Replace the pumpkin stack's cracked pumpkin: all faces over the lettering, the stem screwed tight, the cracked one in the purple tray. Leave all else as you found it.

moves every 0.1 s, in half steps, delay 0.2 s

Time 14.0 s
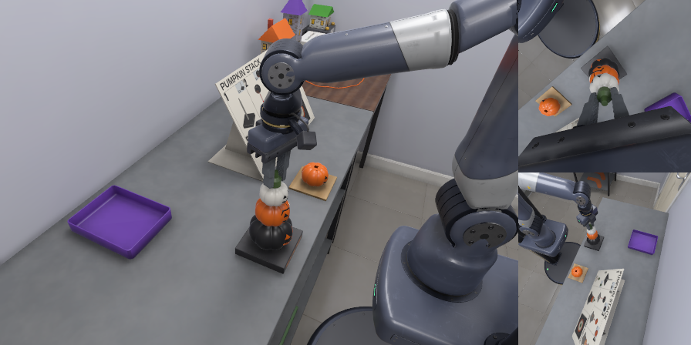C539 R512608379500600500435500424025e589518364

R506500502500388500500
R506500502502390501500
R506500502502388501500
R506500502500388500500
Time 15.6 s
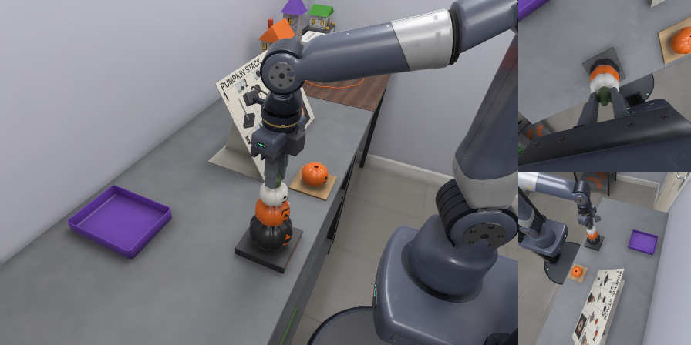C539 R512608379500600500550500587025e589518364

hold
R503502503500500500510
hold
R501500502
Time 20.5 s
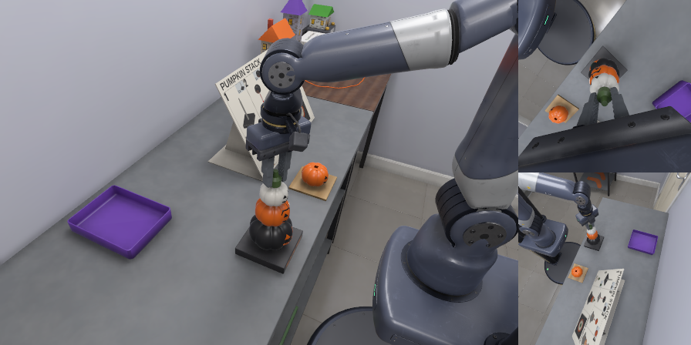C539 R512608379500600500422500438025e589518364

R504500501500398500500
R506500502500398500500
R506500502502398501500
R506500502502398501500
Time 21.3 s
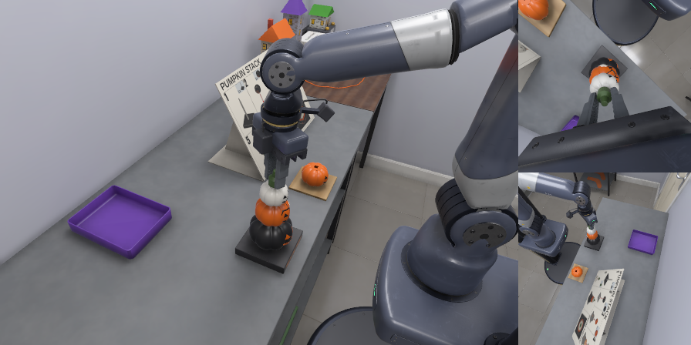C539 R512608379500600499560499420025e589518364

R503502503502398501500
R503502503502396501500
R503502503502396501500
R503502503503398503500
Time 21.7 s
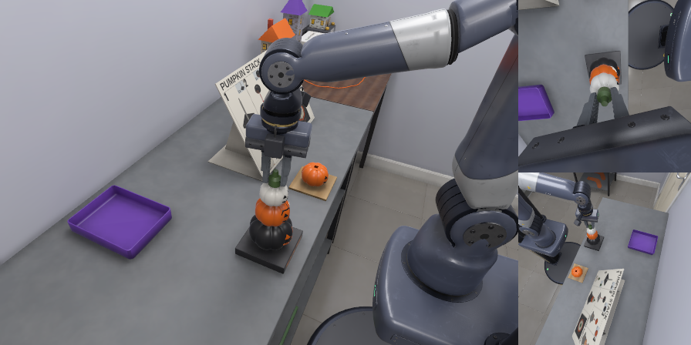C539 R512608379500600499599499483025e589519364

R503502503501398502500
R503502503501398502500
R503502503501400502500
R503502503500404500500
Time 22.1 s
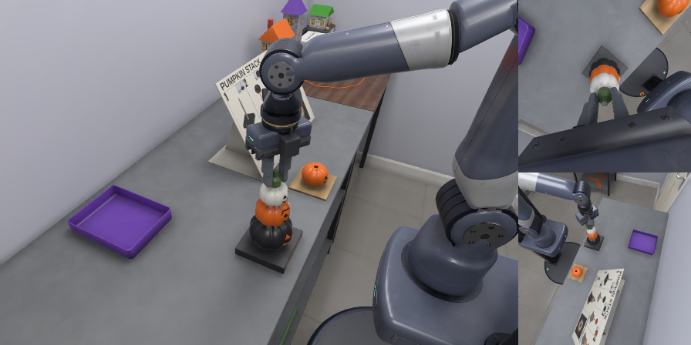C539 R512608379500600500583500556025e589519364

R503502503500440500500
R503502503500478500500
hold
hold
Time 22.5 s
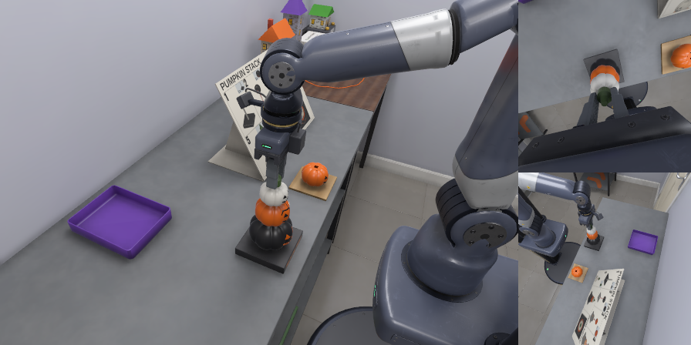C539 R512608379500600500541500591025e589518364

R501502502500498500510
hold
hold
hold
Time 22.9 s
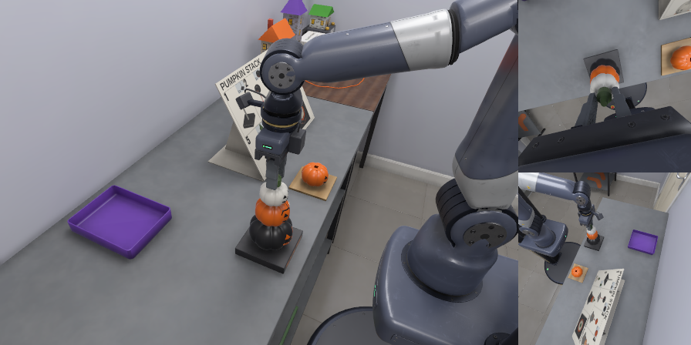C539 R512608379500600500540500592034e589519364

R502498501500508500500
R502498501500546500500
R502500501500588500500
R502500501500606500500
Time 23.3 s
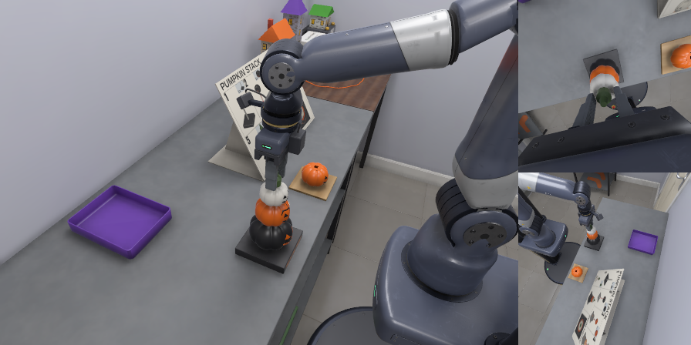C539 R512608380500600500547500588035e589519364

R502500501500608500500
R502498501500608500500
R500498500500608500500
R500500500500610500500
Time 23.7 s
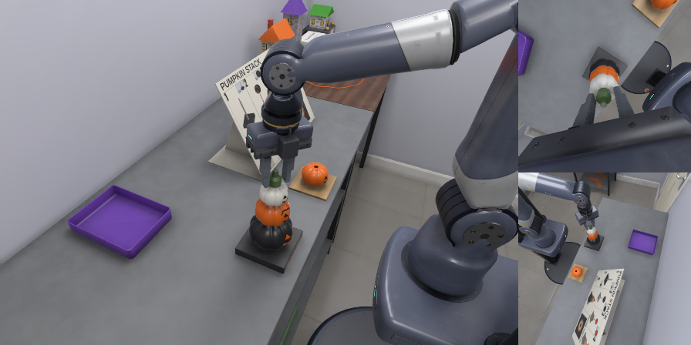C539 R512608379500600500596500529035e589518364

R502500501498610499500
R502500501498608499500
R501500502500606500500
R501500502500610500500
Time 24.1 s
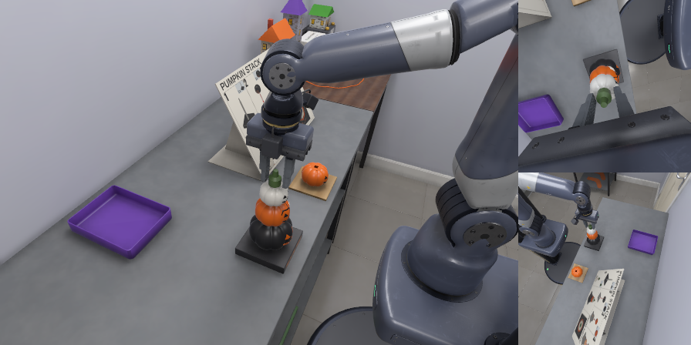C539 R512608379500600500586500449035e589518364

R502498501500608500500
R500498500498610499500
R500500500498610499500
R502500501500610500500
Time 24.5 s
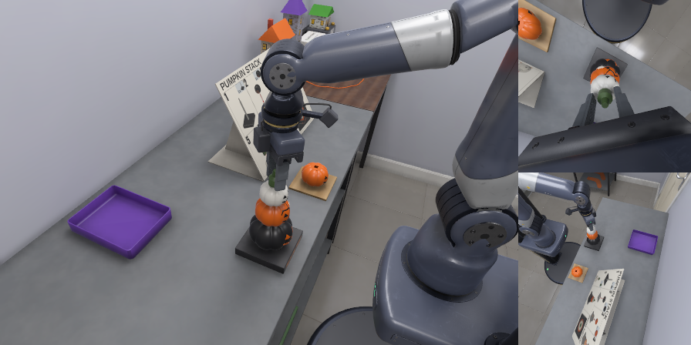C539 R512608379500600500521500402035e589518364

R502500501500610500500
R502498501500610500500
R501500502498608499500
R502500501498606499500
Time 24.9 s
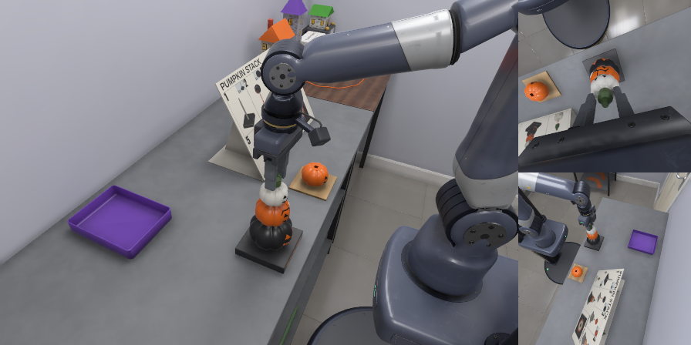C539 R512608379500600500441500419035e589518364

R502500501500610500500
R500498500500608500500
R500498500500602500500
R501500502500564500500
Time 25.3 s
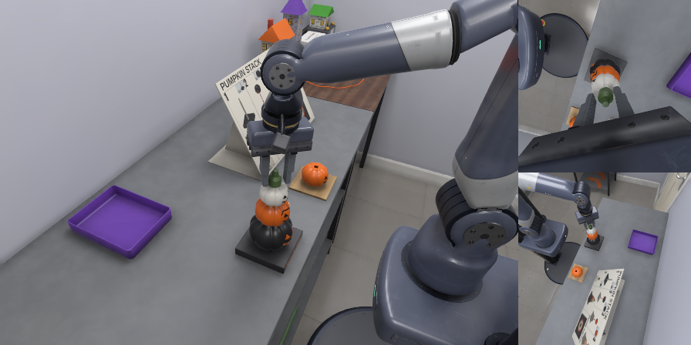C539 R512608379500600500401500487035e589518364

R502500501500524500500
hold
R502498501500498500478
hold
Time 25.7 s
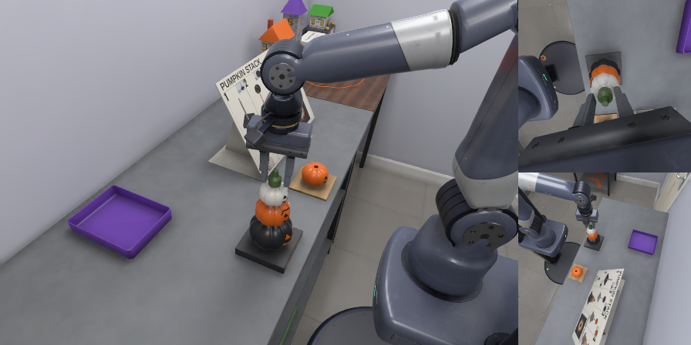C539 R512608379500600500404500527035e589518364

hold
R502500501
hold
hold
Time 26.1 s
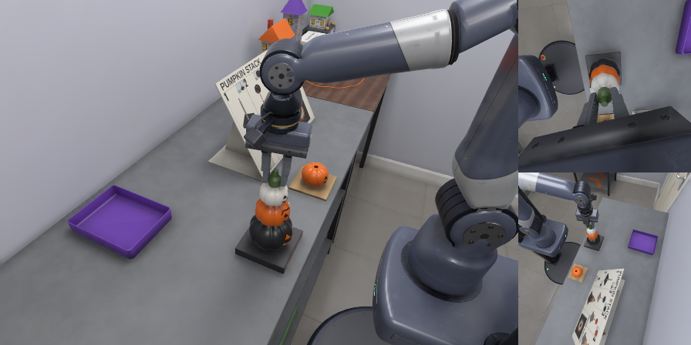C539 R512608380500600500403500526025e589518364

R504500501500454500500
R504500501500408500500
R504500501500394500500
R504500501500392500500
R504500501500390500500
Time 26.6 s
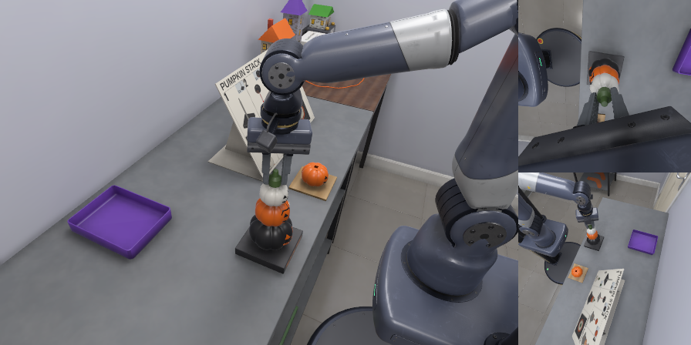C539 R512608380500600500400500492024e589518364

R504500501500388500500
R504500501499390502500
R504500501499388502500
R504500501500392500500
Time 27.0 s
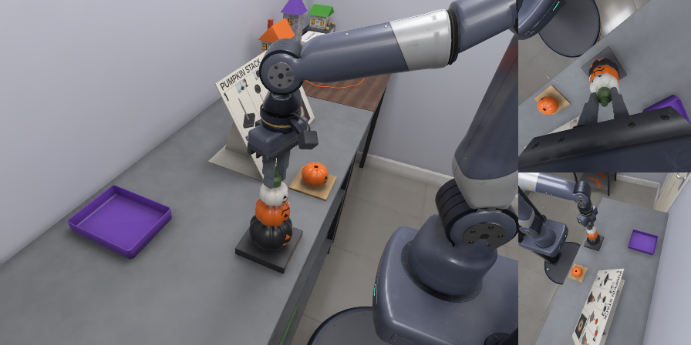C539 R512608379500600500437500422024e589519364

R504500501500388500500
R506500502500388500500
R506500502502392501500
R506500502502392501500
